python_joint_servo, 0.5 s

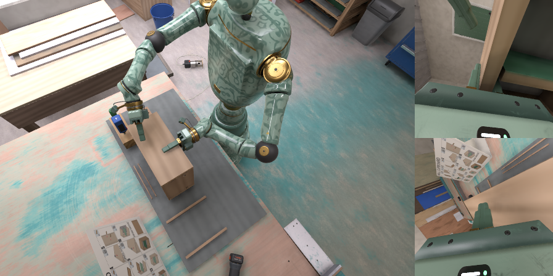R joints 83 3 -73 54 108 -61 80, 616 113 338, 26 70 -67, -24 -63 -74, 0. L joints 58 47 -89 114 -13 -84 37, 559 195 291, 100 0 0, 0 0 -100, 16. Torso joints 423. Base. Camera 653 594 1183, -28 -35 -89, -83 56 4
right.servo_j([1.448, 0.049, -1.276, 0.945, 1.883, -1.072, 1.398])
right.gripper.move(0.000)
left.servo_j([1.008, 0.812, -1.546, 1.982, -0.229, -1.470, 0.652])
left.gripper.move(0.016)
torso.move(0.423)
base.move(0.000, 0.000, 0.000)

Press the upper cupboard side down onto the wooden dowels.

right.servo_j([1.444, 0.035, -1.273, 0.920, 1.883, -1.069, 1.382])
left.servo_j([1.005, 0.815, -1.550, 1.976, -0.240, -1.459, 0.665])
left.gripper.move(0.000)
